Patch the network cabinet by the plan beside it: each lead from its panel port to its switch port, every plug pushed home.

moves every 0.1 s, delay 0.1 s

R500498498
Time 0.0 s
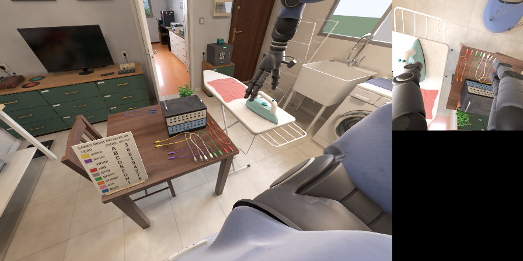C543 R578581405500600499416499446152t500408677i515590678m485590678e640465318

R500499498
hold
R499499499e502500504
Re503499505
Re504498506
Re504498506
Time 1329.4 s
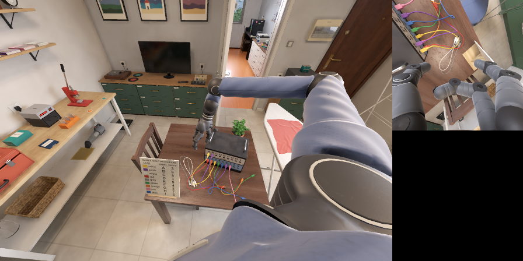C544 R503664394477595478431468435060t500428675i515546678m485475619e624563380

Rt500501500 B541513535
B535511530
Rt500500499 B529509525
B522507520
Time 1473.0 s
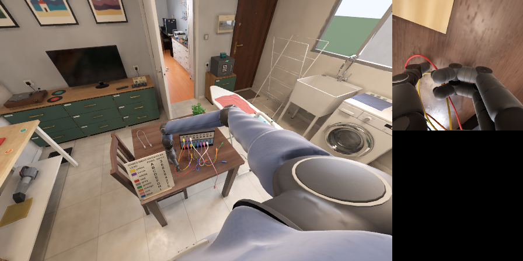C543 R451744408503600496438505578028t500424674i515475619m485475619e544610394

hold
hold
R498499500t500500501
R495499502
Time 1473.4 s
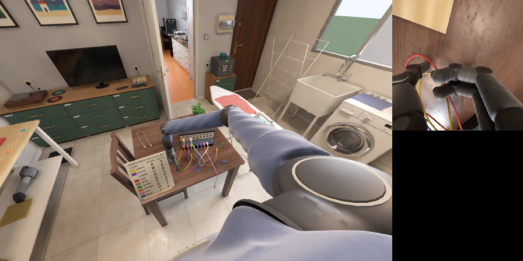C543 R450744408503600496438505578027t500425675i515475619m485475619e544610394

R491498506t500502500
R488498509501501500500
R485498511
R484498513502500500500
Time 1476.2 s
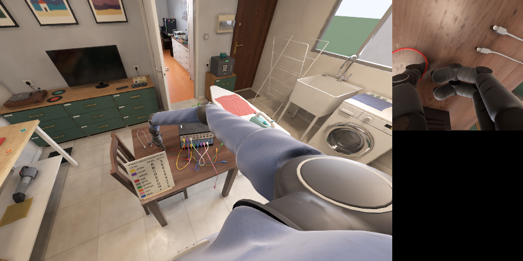C543 R414738452489596525426475563026t500426675i515475619m485475619e514605392

R500499499t500503499
Rt500501499
hold
R499498500
R499497503502499501500t500502500
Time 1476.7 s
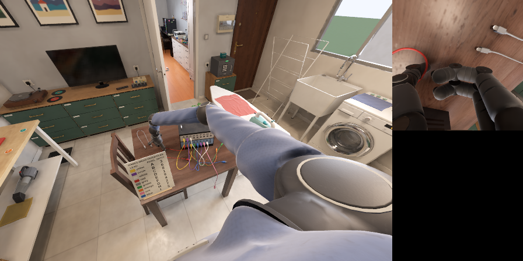C543 R414738452489596525426475562025t500427675i515475619m485475619e514605392

R497496507503497502500e498498500
R497496511504496502500t500500501e498497500
R495495515505496503500
R496495517505495503500t500498501
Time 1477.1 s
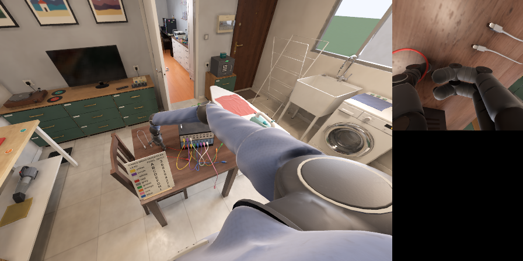C543 R413737456485595528424471558024t500428675i515475619m485475619e514604393

R496495519505495503500t500500501
R496495519506495504500t500500501
R497495519506494504500t500499500
R499495519506494504500t500499500
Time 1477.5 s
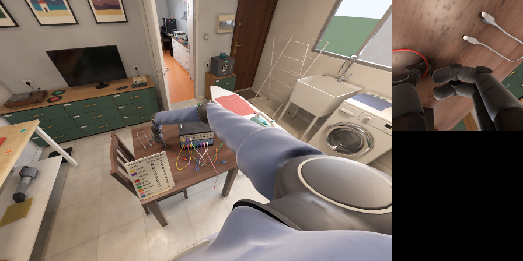C543 R411736465479592534422463550026t500426676i515475619m485475619e516603394

R499495519506495503500
R499496519506495503500t500503499
R498496519505494504500t500501499e499502499
R500496520505494504500t500502499e499502499
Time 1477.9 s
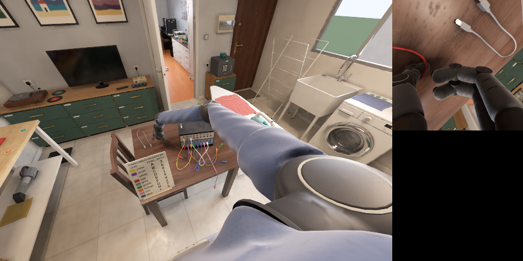C543 R410735474472588539420457541026t500426675i515475619m485475619e518603394

R500495519505494504500t500501500e498503499
R499496519506495503500t500501501
R499495519506496503500t500500501
R499496518505496504500
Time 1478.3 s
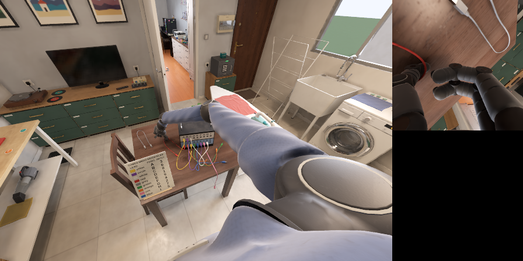C543 R409734483465584542419451531027t500425675i515475619m485475619e518603394

R499496519505497505500t500500501
R498496519505498505500
R498496517505499504500
R498496514505499503500
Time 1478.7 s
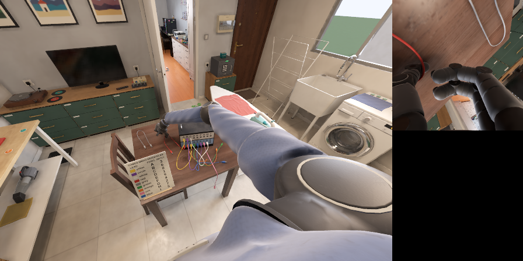C543 R408732491459579546421444525028t500424675i515475619m485475619e518606393

R498498510504499503500t500505500
R499498506t500504500
Rt500502499
Rt500501500
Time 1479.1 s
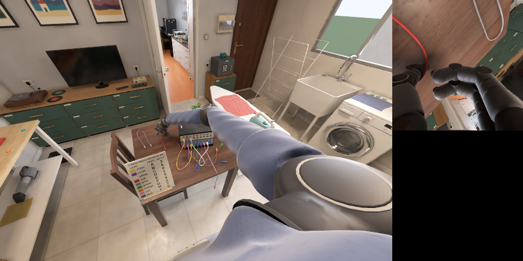C543 R408732496456576548422441522025t500427675i515475619m485475619e517607392

Rt500499500
Rt500499501
hold
hold
R501499496499500499500
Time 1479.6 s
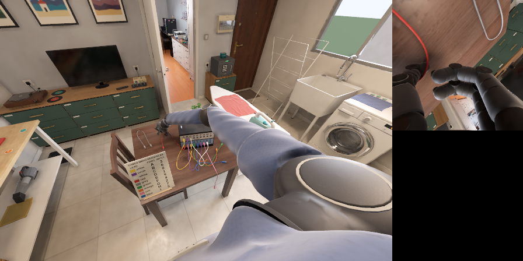C543 R408732495456575549423441522027t500425675i515475619m485475619e517608392

R502499493497501497500t500504500
R503500489494502494500t500502499
R503500486493502493500
R504501485492502492500t500499500
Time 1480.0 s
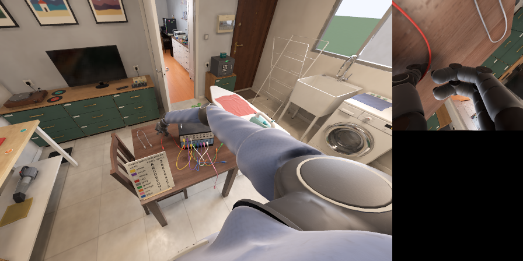C544 R409733492462581544419448527024t500428675i515475619m485475619e515605392

R504502484491502492500t500498501
R504503484491502492500
R505503484492502492500e466498491
R504503484492501492500t500499500
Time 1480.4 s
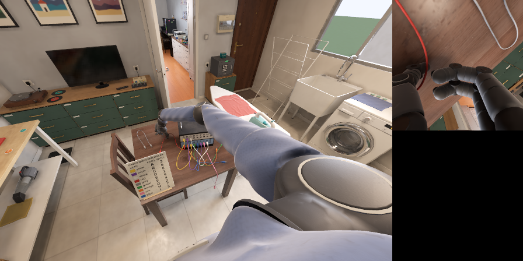C543 R412735486472590535415460535025t500427676i515475619m485475619e507603391

R505501484493501492500t500500499
R506491484t500499500
R507478485498501498500
R507466488
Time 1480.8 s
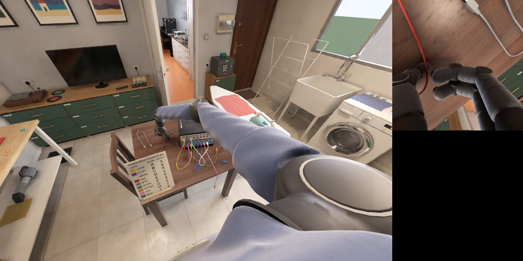C543 R415732480479593530413468538026t500426676i515475619m485475619e509599393

R503463490
R501474494
R499488497
hold
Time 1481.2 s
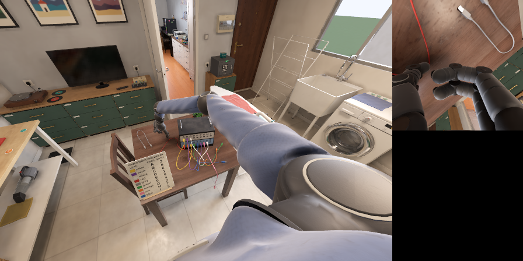C543 R415722478479593529413469539027t500425676i515475619m485475619e514592397

hold
hold
hold
hold
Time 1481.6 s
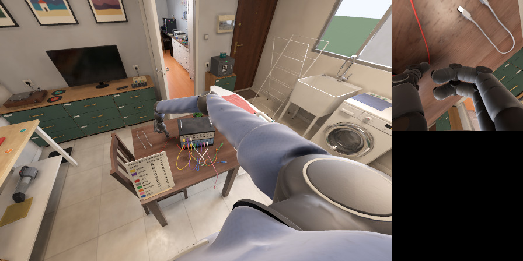C544 R415722477479593529413469539027t500425676i515475619m485475619e515592397

hold
hold
hold
Rt500507501i500505511
Rt500525504i500507513
